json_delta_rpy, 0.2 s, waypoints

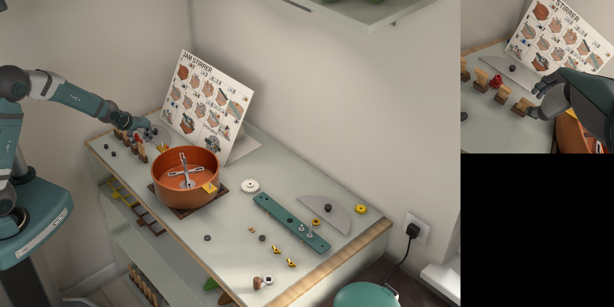R 145 534 113, -14 6 -99, 38 92 0, 30, tips 15 25 124, 24 69 125, 6 69 125. Base. Camera 1208 -564 1270, -41 65 -64, 86 50 -4

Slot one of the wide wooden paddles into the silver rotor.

{"arm": {"position": {"x": -4.7, "y": 4.2, "z": -22.0}, "rotation": {"roll": 0.0, "pitch": -0.2, "yaw": 0.9}, "grip": 0.28, "thumb": {"thumb_x": 0.0, "thumb_y": 1.0, "thumb_z": -0.3}, "index": {"index_x": 0.0, "index_y": -1.6, "index_z": 0.0}, "middle": {"middle_x": 1.0, "middle_y": -1.0, "middle_z": -0.4}}}
